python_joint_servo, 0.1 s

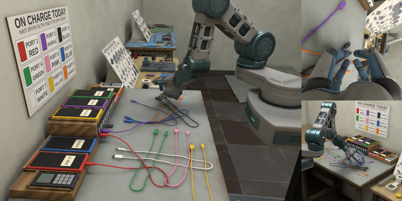R joints 57 -84 46 134 51 -1 144, 493 -258 54, 36 -69 -63, -54 -70 46, 22, tips 0 -21 158, 21 0 158, 0 20 158, -21 0 157. Torso joints 590. Base. Camera 433 862 530, 11 -90 -42, -99 -12 0
arm.servo_j([0.997, -1.469, 0.807, 2.344, 0.894, -0.018, 2.512])
arm.gripper.move(0.022)
arm.move_thumb(0.000, -0.021, 0.158)
arm.move_index(0.021, 0.000, 0.158)
arm.move_middle(0.000, 0.020, 0.158)
arm.move_ring(-0.021, 0.000, 0.157)
torso.move(0.590)
base.move(0.000, 0.000, 0.000)

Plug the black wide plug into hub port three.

arm.servo_j([1.068, -1.483, 0.864, 2.206, 0.892, -0.010, 2.413])
arm.move_thumb(0.000, -0.021, 0.157)
arm.move_index(0.021, 0.000, 0.157)
arm.move_middle(0.000, 0.021, 0.157)
torso.move(0.593)
